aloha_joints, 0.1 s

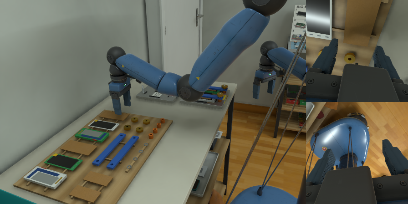R joints 16 -29 136 0 -107 -1, 243 -261 0, 0 0 -100, -26 -97 0, 94. L joints 15 29 83 0 -112 6, 578 352 64, 0 0 -100, 37 -93 0, 71. Torso joints 639. Base. Camera -242 944 567, 66 -62 -44, -70 -71 -6
[0.268, 0.505, 1.449, 0.004, -1.953, 0.110, 0.76, 0.273, -0.512, 2.372, 0.001, -1.863, -0.013, 1.00, 0.639, 0.000, 0.000, 0.000]

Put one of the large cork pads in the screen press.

[0.268, 0.510, 1.463, 0.004, -1.972, 0.110, 0.76, 0.274, -0.507, 2.394, 0.001, -1.889, -0.014, 1.00, 0.622, 0.000, 0.000, 0.000]
